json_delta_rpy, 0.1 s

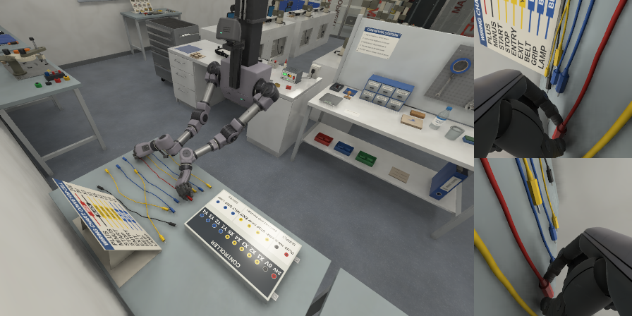R 721 -227 15, 7 -71 -70, 97 -12 22, 7, tips 12 30 124, 22 61 125, 5 43 74, -11 40 66, -27 38 60. L 720 229 15, 7 71 -70, -97 -12 -22, 6, tips 13 -31 124, 22 -60 125, 5 -44 74, -11 -40 66, -27 -38 60. Base. Camera 1112 803 936, -59 -43 -68, -63 77 6

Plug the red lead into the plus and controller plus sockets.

{"right": {"grip": 0.02}, "left": {"grip": 0.00, "index": {"index_x": -0.1, "index_y": 0.9, "index_z": 0.0}}}
